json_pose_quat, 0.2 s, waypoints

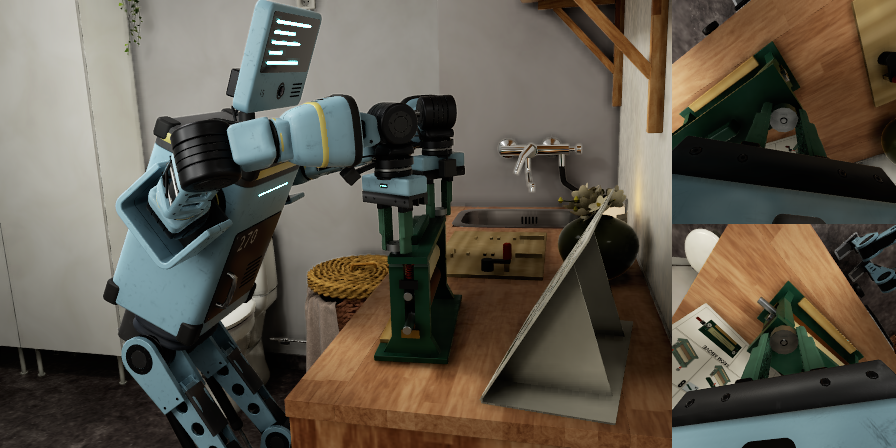R 521 -314 1095, 0 1 -100, -85 53 0, 33. L 545 -12 1093, 0 0 -100, 68 73 0, 31. Base. Camera 775 -1418 1381, -30 93 -21, 95 30 -6
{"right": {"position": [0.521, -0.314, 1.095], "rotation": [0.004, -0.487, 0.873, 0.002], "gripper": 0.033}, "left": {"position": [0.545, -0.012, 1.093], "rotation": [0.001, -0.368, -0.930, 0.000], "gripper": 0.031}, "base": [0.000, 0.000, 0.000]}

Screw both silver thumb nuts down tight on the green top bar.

{"right": {"rotation": [-0.001, -0.444, 0.896, 0.006], "gripper": 0.025}, "left": {"position": [0.545, -0.012, 1.094], "rotation": [-0.003, -0.412, -0.911, 0.003], "gripper": 0.025}}
